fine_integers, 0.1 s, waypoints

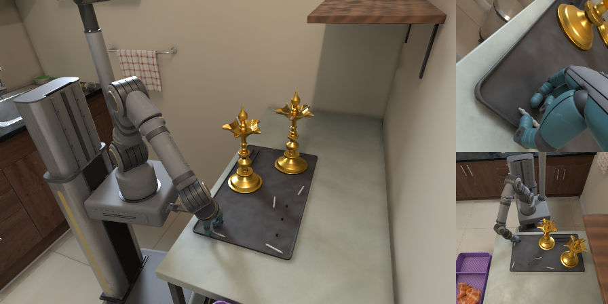R 373 -148 4, -4 -17 -99, 26 95 -17, 7, tips 14 25 91, 15 54 91, 5 37 62. Base. Camera 579 -703 660, -21 82 -54, 98 21 -6
37257,-14801,381,-4116,-30813,2667,717,1406,2541,9069,1472,5363,9100,545,3673,6250,0,0,0

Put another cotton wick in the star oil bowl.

37235,-14850,306,-4131,-30802,2689,141,1506,2941,9069,1571,4966,9205,542,3701,6236,7,2,0
